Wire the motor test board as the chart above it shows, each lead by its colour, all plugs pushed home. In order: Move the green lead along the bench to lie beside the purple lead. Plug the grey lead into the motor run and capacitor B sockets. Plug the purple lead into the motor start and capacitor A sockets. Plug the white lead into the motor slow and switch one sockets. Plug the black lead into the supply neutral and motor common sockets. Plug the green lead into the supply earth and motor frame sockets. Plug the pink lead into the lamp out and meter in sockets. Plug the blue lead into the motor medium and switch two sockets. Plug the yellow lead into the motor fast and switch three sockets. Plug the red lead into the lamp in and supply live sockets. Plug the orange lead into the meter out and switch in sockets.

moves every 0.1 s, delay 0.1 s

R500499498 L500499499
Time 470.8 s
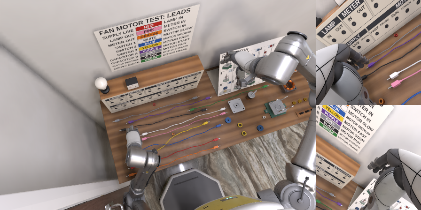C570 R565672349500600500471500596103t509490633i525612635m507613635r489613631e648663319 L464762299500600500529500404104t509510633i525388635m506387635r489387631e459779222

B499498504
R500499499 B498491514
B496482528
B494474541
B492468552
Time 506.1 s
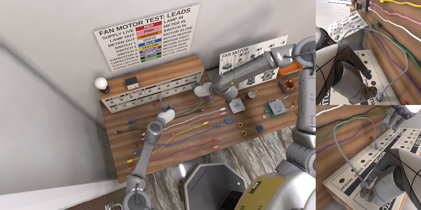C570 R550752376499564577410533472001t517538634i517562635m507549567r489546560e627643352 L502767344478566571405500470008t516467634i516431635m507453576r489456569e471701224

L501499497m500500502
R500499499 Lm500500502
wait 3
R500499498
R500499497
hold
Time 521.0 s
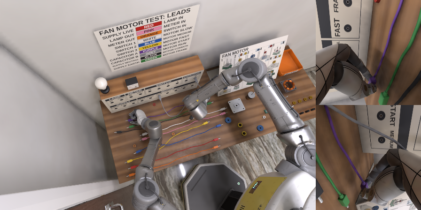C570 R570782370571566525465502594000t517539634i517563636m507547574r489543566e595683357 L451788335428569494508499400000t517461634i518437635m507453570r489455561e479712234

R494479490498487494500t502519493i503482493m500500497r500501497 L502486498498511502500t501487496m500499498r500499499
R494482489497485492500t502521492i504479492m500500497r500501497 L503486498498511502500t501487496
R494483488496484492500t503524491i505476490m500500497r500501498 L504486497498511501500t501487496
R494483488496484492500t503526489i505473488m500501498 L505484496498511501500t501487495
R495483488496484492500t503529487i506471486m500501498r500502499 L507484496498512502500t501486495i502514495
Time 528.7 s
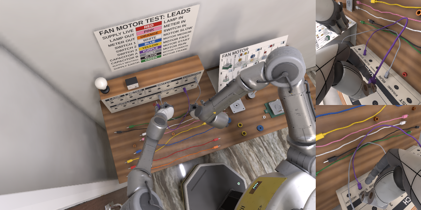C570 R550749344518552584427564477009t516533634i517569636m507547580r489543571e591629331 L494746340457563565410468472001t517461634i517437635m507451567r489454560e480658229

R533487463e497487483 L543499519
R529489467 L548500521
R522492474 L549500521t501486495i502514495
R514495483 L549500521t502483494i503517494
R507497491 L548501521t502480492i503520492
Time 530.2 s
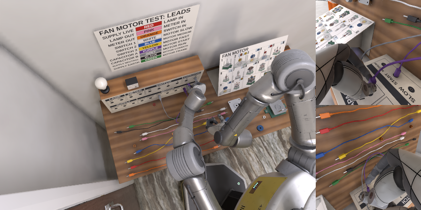C570 R567742323519552583427564477009t516533634i517569636m507547580r489543571e590621322 L538752373457563564410467473000t517461634i518438635m507451568r489454560e515664264

Lt501488496
Lt502487496
Lt501487496
L499499499
L499499498
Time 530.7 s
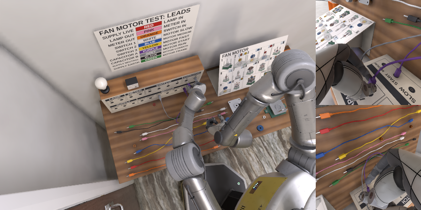C570 R567742323519552583427564477009t516533634i517569636m507547580r489543571e590621322 L538752373457563565410467473001t517461634i517437635m507451568r489454560e515664264

hold
hold
L498499499
L497500501
L497500502
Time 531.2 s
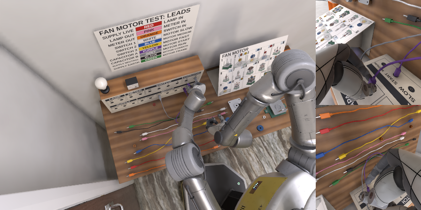C570 R567742323519552584427564477009t516533634i517569636m507547580r489543571e590621322 L537752373457563565410467473001t517461634i517437635m507451568r489454560e514664264

L498499503
L499498503
L500498503t501487496
Lt501487496
Lt501487496
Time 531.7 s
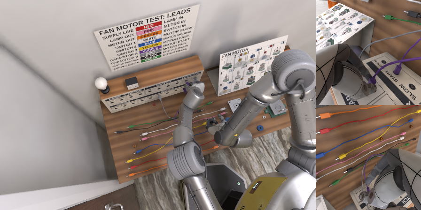C570 R567742323519552583427564477009t516533634i517569636m507547580r489543571e590621322 L536752375457563565410467473001t517461634i517437635m507451568r489454560e516665265

L499499499t501486495i502514494
Lt501487496i502513495
Lt501486495i502514495
Lt502483494i503517494
Lt502479492i504521492
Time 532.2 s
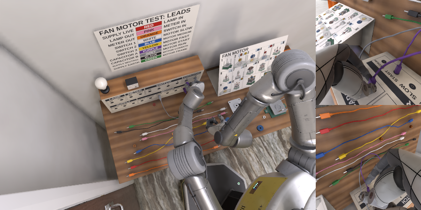C570 R567742323519552584427564477009t516533634i517569636m507547580r489543571e590621322 L536752375457563565410467473001t517461634i517437635m507451568r489454560e516665265

L499499502t502476491i504523490
L498499506t502478492i503521491
L497499508t502477491i500523490
L498500508t503476490i499525488
L496499507t503475489i503525488
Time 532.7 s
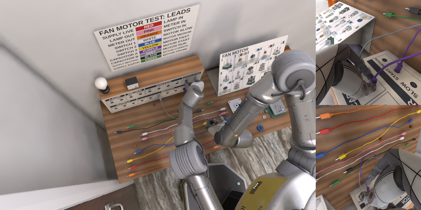C570 R567742323519551584427564477009t516533634i517569636m507547580r489543571e590621322 L536752377458563565410467473000t517459634i519439635m507451568r489454560e518666266

L495499506t503475489
Lt504474489
L497499503t503474489
Lt503474489
Lt504474489
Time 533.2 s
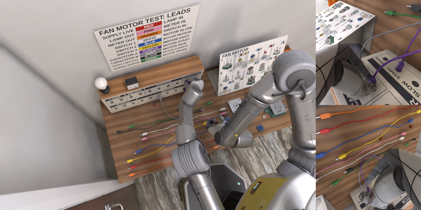C570 R567742323519551584427564477009t516533634i517569636m507547580r489543571e590621322 L535752379458563565409467473000t517460634i518439635m507451568r489454560e519667267

Lt504474488
Lt504474488
Lt503480492i503519492
R502501501501502501500 L498500502t501493498i501507498
R504502504502504502500 L498499501t500500501i499500500
R506503507502507503500 L499500500500500500500i499500500
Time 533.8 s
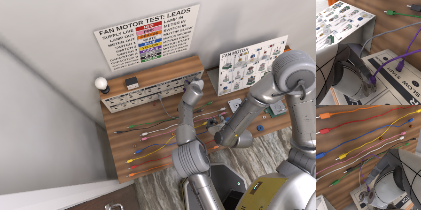C570 R567742323520551584426564479009t516533634i517569636m507547580r489543571e590622322 L535752379457563565410467473001t517461634i520438635m507451568r489454560e519667267

R509503510502510505500 L500499498t500501500i499500500
R512504512503513506500 L503496494i500500499
R514505513504514506500 L505494489t500502499i500498499
R514505513504514507500 L504492482500498499500t500503499i500497499
R513505513504515507500 L502491476501496499500i500497500
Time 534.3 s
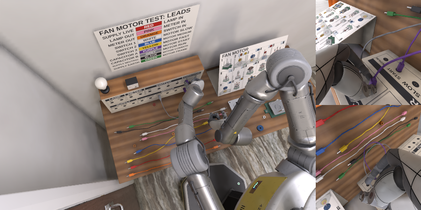C570 R573744330532550581418557497009t516533634i517569636m507547580r489543571e589626327 L536751377457563565410467473004t516464634i518435635m507451568r489454560e518665266

R513506514504515507500 L494493471502493499500i500498500
R512506514504515507500e503519519 L485497468502489498500t500502500i499499500m500501505r500502504
R511508513504515507500e506524524 L476501467503485498500m500502508r500503507
R511511513504514506500e502525521 L471503467504483498500t500501501i499500501m499502508r500502508e469504478
R510514512504514506500e496525515 L468504466504482498500m499501506r500501506
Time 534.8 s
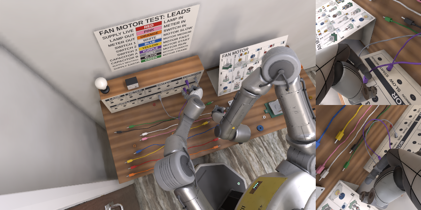C570 R581748338548550572414545525009t516533634i517569636m507547580r489543571e590635336 L530749362449562559415471456009t516467634i517432635m507452572r489456564e504661256

R509516510504515507500e494525513 L467504466504482497500m499500505r500500504
R508517508504515507500e499530517 L467505465503482497500m500500502
R508516509504514507500e506533521 L467505466503482498500m500499502
R509517510504514507500e505530518 L468507468504482498500r500500501
R509517510504515507500 L468509469504481498500
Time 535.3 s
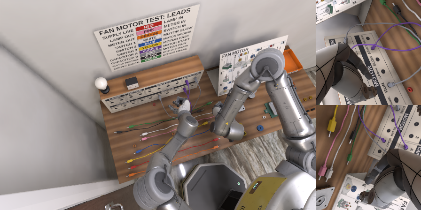C570 R586757344560552560421532552009t516533634i517569636m507547580r489543571e591650346 L510751344435562543433480428009t516467635i517431636m507453579r489457571e488664243

R509517509504515506500 L467514470503481498500
R509517509504515507500 L466517472503482499500
R508517509504514507500 L466519473504482499500e488520489
R507517509504514507500 L467520474504481498500
R506517507504515507500 L467521474504481498500
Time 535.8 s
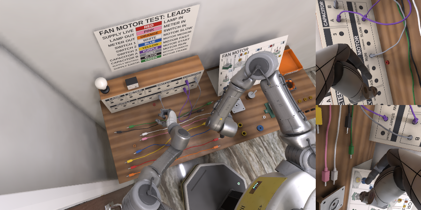C570 R591768349569557546436518575009t516533634i517569636m507547580r489543571e593663352 L491760328426563524461488409009t516467635i517432636m507453580r489457571e478673233

R505517505504515507500 L467521475504482498500
R502517503503514507500 L471523478504482498500e494524494
R501516501503514507500 L476526482503482498500
R501515500503513506500 L485528488503483499500
R501513500503511505500 L492526494503485499500
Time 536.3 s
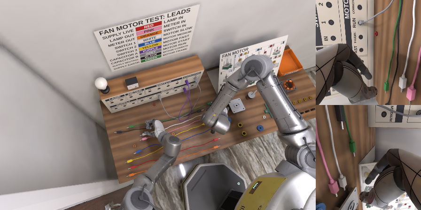C570 R593778351572563530458505591009t516533634i517569636m507547580r489543571e594673355 L474773315425566502494496400009t516467635i517432636m507453580r489457571e473686228

R500509500502508504500 L497521498502489499500
R500505500501505503500 L500514499502494500500
R501502499 L502506499501497500500e504508507
Le502501503
hold
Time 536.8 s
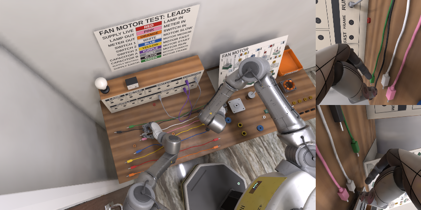C570 R593783351571567522470500595009t516533634i517569636m507547580r489543571e594678356 L472783313427567491513500401009t516467635i517432636m507453580r489457571e475696231

hold
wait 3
L501499500
hold
hold
hold
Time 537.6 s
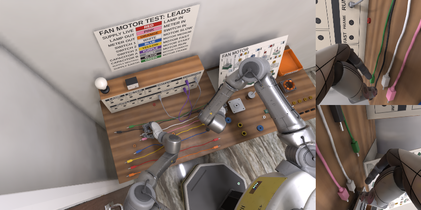C570 R593783351571567522470500595009t516533634i517569636m507547580r489543571e594678356 L472783314427567490513500401009t516467635i517432636m507453580r489457571e475696231

R498502500 L500501501501495500500
R497505501501501500500 L500504504501490500500
R498508501 L501507504500489500500
R500509499 L501509501500490501500
R500509498 L501509500e508509510
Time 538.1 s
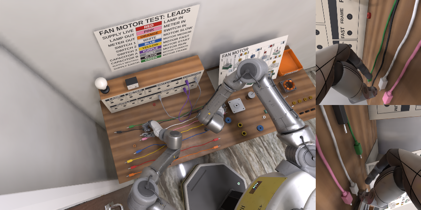C570 R592786352571567522471499596009t516533634i517569636m507547580r489543571e593681356 L472786315429567481526500403009t516467635i517432636m507453580r489457571e478700235

R500508498 L501508499
R500506499 L500505499500500500500
R500503500 L500504499
R500500501500498501500 L500501501500501500500
R500499501500497501500 L500499501500503500500
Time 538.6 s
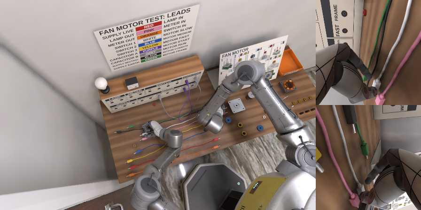C570 R592789352571567522471499596009t516533634i517569636m507547580r489543571e592684356 L472789315429567479529500404009t516468635i517432636m507453580r489457571e480703238

R499499501500497500500 L499499501500503500500
R499499501500497500500 L499499500501503500500
R500500499500497500500 L500500498501503500500
R502501497500497500500 L501501497500503500500
R502503497500498500500 L501502497
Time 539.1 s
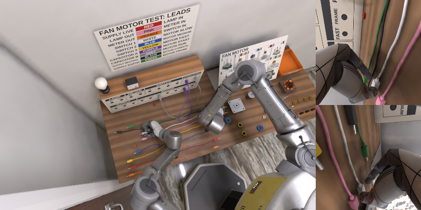C570 R592789353569567526466499594009t516533634i517569636m507547580r489543571e592683356 L472790316428567483524501403010t516468635i517432636m507453580r489457571e479703237

R501504498 L500503498
R500503499 L500503499
R500501499
hold
hold
Rt501504500i501496500 Lt501496500i500505500
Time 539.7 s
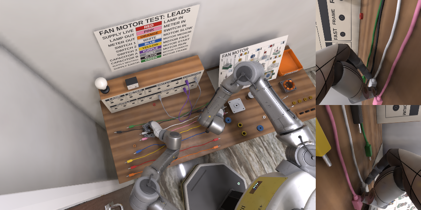C570 R592791353569567527464500593009t516533634i516569636m507547580r489543571e591685356 L472791316428567484522500403009t516468635i517432636m507453580r489457571e479704236

Rt501505500i501494500 Lt501494500i500506500
Rt501505500 Lt501494500i500506500
Rt501505500i501492499 Lt501495500i501507500
Rt501504500i501492499 Lt500494498i501507498
Rt500501499i500497499 Lt501483494i503518493m500500497r500499497
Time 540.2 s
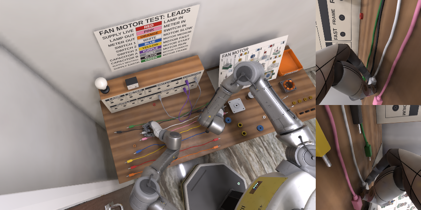C570 R592791353569567527464499593002t516537635i517565636m507547580r489543571e591685356 L472791316428567484522500403002t516463635i517437637m507453580r489457571e479704236

Rt501511496i502487496m500500498r500500499 L500500499t503473488i505527487r500500497
Rt502522491i504477490m500500496r500500497 Lt504470487i506528486m500500497r500500497
Rt503530487i506470485 Lt504469487i506529486m500500497r500500497
Rt503528488i506471486m500500497r500500497 Lt503470487m500500497r500500497
Rt503528488m500500497r500500497 Lt504470487m500500497r500500497
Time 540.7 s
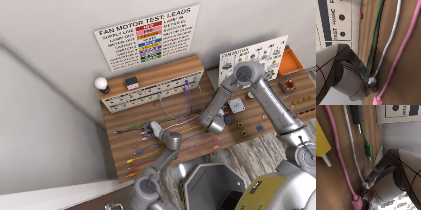C570 R592791353569567527464499593000t517539634i517562636m507547577r489543569e591685356 L472791316428567484522500403000t517462634i517439636m507452576r489456567e479704236

Rt503528488m500500497r500500497 Lt504470487m500500497r500499497
R500498498t503528488m500500497r500500497 L501499499500501500500t503470487m500500497r500499497
R500493498t503528488m500500497r500501497 L501498498500502500500t503470487m500500497r500499497
R499485499500499500500t503525490i505475489m500500497r500501497 L501495498499504500500t503470487m500500497
R497477498t501517494i503483493m500500497r500501497 L501493498499506501500t503470487m500500497r500499498
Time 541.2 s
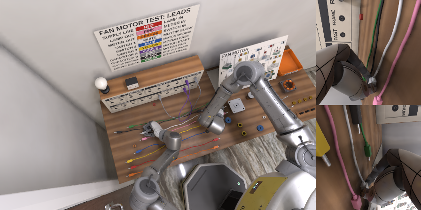C570 R592790353569567527464500593000t517539634i517562635m507548573r489544564e591684356 L472791316427567485521500402000t517462634i517439636m507452572r489455562e479704236

R494472496500497499500t501513496i502487496m500500497 L502491498499508501500t503470487m500500497
R492469496499493498500t501513496i502487495m500500497r500501498 L501489498498510501500t503470487m500499498r500499499e496487497
R488468495499488497500t501513496m500501498r500502499 L501487498497511501500t503470487
R485469494499485496500t501513496 L502486498498512501500t503470487
R484470494499483496500t501514495 L502486497498512501500t503470487
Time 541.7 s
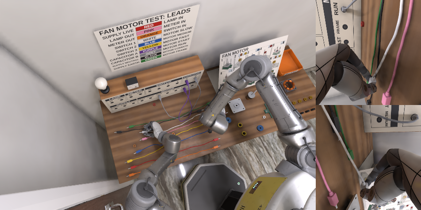C570 R588775352567566534453502588000t517539634i517563636m507548568r489546560e593671354 L473786316424565494505497400000t517462634i517439636m507451568r489454560e476697233

R484471493498483496500t501515495i502485495 L501486498497512502500t503470487
R484471494498483496500t501518493i503482493 L501485499497512502500t503470487
R483472495499482496500t502521492i504479491 L502484499497513501500t503470487e495481490
R481474496499482496500t502523491i504476490 L502482499497513501500t503470487e495480489
R478477498498482496500t503526489i505474488 L502481499498512501500t503470487e497481491
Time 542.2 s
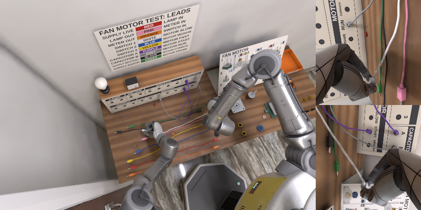C570 R578760350557563553427509568000t517539634i517563636m507549568r489547560e593654349 L473778316422562509481491402000t517462634i517439636m507451568r489454560e473688227

R476480500498482496500t503528488i503471486 L502481499498512501500t503470487e497482490
R474483501498482496500t503528488 L501481500497512501500t503470487
R472484502498483496500t503528487 L502481500497513501500t503470487
R472484503498483496500t504529488i505472487 L501480499497513501500t503470487
R472485502498482497500t503528488 L501480499497512501500t503470487
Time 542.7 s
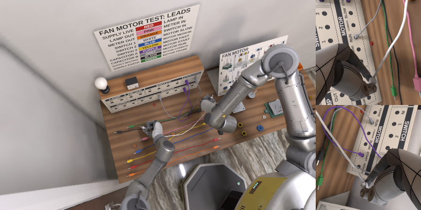C570 R563749352542561568410518540000t517539634i517562635m507549568r489547560e598641344 L474768317425561525459486410000t517462634i517439636m507451568r489454560e471677221

R472487501498482497500t503528488e513491500 L502479500498512501500t503470487
R471491501498482497500t503528487i505471486e515502508 L502480501498512501500t503470487
R470496501498482497500t503528487e511506509 L501481503497513501500t503470487
R470500501497482497500t504528488 L501482505497513502500t503470487
R469502500497482496500t504528488 L501483506497512502500t503470487
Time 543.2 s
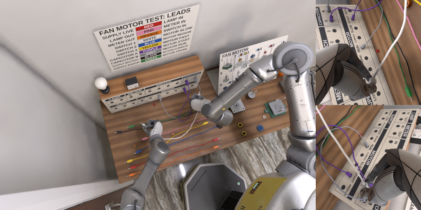C570 R546744353522560577404526507000t517540634i518562636m507549568r489547560e604638344 L475758318431561539439480423000t517462634i517439636m507451568r489454560e470667215

R470504500498482497500t503527488 L500483507497512501500t503470487
R472508501498484497500t504528488 L500483508498512501500t503470487
R477515504498487498500t504528488 L501484510498512501500t503470487
R483525507498490499500t504528488 L501485511497513501500t503470487
R489534510499494500500t504528488 L502487512497513501500t503470487
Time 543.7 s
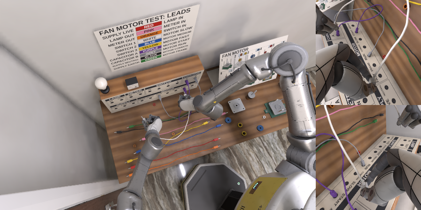C570 R529748355503562578408532477000t517540634i518562636m507549568r489547560e601640344 L476749323439561551424475440000t517462634i517439636m507451568r489454560e471661213

R493541512t504528488 L502489513497512501500t503470487
R496543513t504528488 L502492513497512501500t503470487
R498541512499500500500t504528488 L503495512498512501500t503470487
R498535512t504528488 L504498511498511501500t503470487
R497528512t504528488 L504500509498508501500t503470487
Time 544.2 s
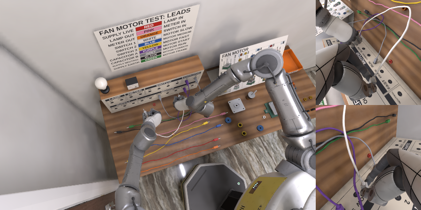C570 R524769362499563578410533472000t517540634i518562636m507549568r489547560e594656350 L477744331452562561413470462000t517462634i517439636m507451568r489454560e473661217

R498519510t504528488 L504502507499506501500t503470487
R499510507t504528488 L503502505500504501500t503470487
R499503504t504525490i504474488 L502500502500503500500t503470487
R500501501t503516494i502482493m500500499 L501499500500501500500t503470487
Rt503512496i502487495 Lt503470487
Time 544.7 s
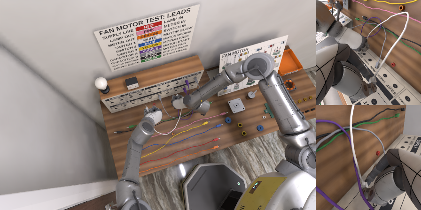C570 R523778367499563577410533472000t517540634i518562636m507549568r489547560e592664352 L479745335458563565409468472000t517462634i517439636m507451568r489454560e474663221

R501499499 Lt503470487
Rt503513496 Lt503470487
Rt503513496 Lt503470487
Lt503470487
Rt503511496i501488496m500500501 Lt503470487
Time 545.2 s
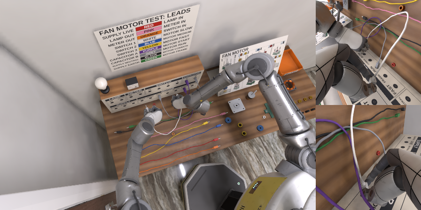C570 R523778367499563577410533472001t517539634i518563636m507549567r489547560e592665352 L479745335458563565410468472000t517462634i517439636m507451568r489454560e474663221

Rt503511497i501489497 Lt503470487
Rt503510497 Lt503470487
Rt503510497i501489496 Lt503470487
Rt503509497 Lt503470487
Rt503509497i502490496 Lt503470487
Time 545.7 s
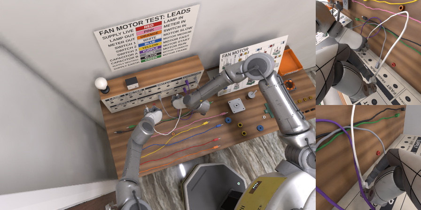C570 R523778367499563577410533472001t517539634i517563636m507549568r489547560e592665352 L479745335458563565410468472000t517462634i517439636m507451568r489454560e474663221

Rt503509497 Lt503470487
Rt503509497i501491497 Lt503470487
Rt503509498 Lt503470487
R501498502t503509498 Lt503470487
R500498505 Lt503470487
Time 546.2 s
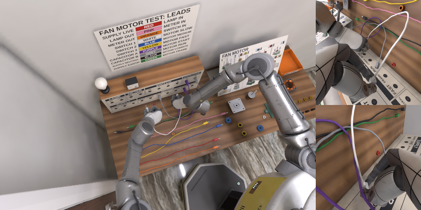C570 R523778367499563577410533472001t517539634i517563635m507549568r489547560e592665352 L479745335458563565410468472000t517462634i517439636m507451568r489454560e474663221

R500498505t503509497 Lt503470487
R499499504t503509497 Lt503470487i506529485
R499499504t503509497 Lt503470487
R499499504t503509497 Lt503470487
Rt503509497 Lt503470487i506529486
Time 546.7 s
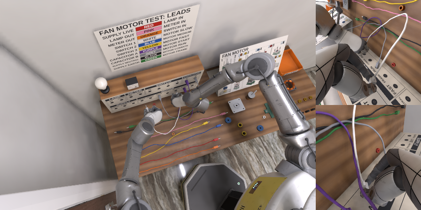C570 R522778370499563577410533472001t517539634i517563635m507549568r489547560e592664352 L479745335458563565410468472000t517462634i517439636m507451568r489454560e474663221

Rt503509498 Lt503470487
Rt503508498 Lt503470487
Rt503509498 Lt503470487
R501499500t503510497i502489497 Lt503470487
R500499503t503512496i502487496 Lt503470487
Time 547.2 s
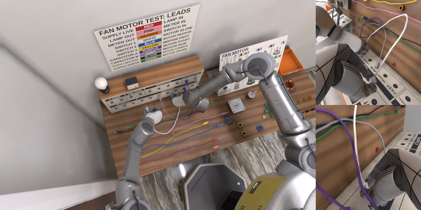C570 R522778371499563577410533472001t517539634i517563635m507549568r489547560e592664352 L479745335458563565410468472000t517462634i517439636m507451568r489454560e474663221

R499499506t503512496 Lt503470487
R498499508t503515495i502484494 Lt503470487
R498500508t503518494i503481493 Lt503470487
R498499508t504520492i504478491 Lt503470487
R498499508t504523491i504476490 Lt503470487
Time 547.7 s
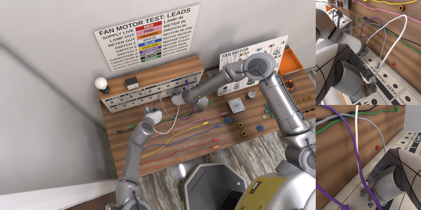C570 R521778373499564577410533472000t517540634i517563636m507549568r489547560e592664352 L479745335458563565410468472000t517462634i517439636m507451568r489454560e474663221

R499500507t504525489i505474488 Lt503470487
Rt504526489i503472487 Lt503470487
Ri500471486 Lt503470487
Ri504472487 Lt503470487
Lt503470487
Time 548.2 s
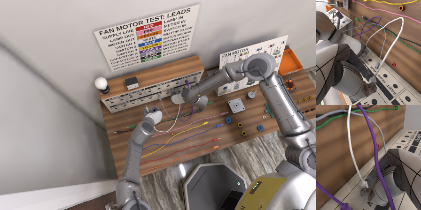C570 R521778374499564577410533472000t517540634i518563636m507549568r489547560e592664352 L479745335458563565410468472000t517462634i517439636m507451568r489454560e474664221

Rt503514496i502485495 Lt503470487
R500499503t500501500i501500500 Lt503470487
R500499502t500499500i501501500 Lt503470487
R500499501 Lt503470487
R501498497i500500499 Lt503470487
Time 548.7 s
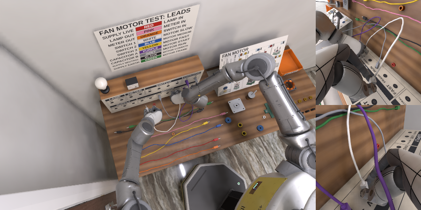C570 R521778375499563577410533472002t517538634i518565636m507549568r489547560e592664352 L479745335458563565410468472000t517462634i517439636m507451568r489454560e474663221

R502496493t500500499i500501500 L501498498t503470487
R503493488t500496500i500504500m500500501 Lt503470487
R504489483t499494500i499504500m500501504r500498505 Lt503470487
R505483478t499496501m500499507r500497507 Lt503470487
R507476474i499501500m500499504r500497507 Lt503470487
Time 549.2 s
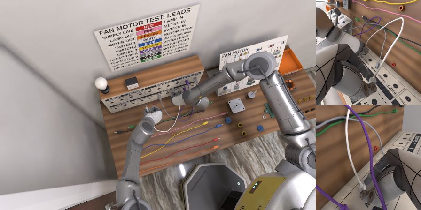C570 R522775371499563577410533472007t516535634i518568636m507549569r489546561e593662352 L479745335458563565410468472000t517462634i517439636m507451568r489454560e474663221

R510469473m499499506r500499506 L503499500t503470487
R512464473m499499505 L506499502t503470487
R517463477m500499505 L514499507t503470487
R523467483m500500502r500500501 L524500513t503470487
R531472492m500500502 L532501519t503470487
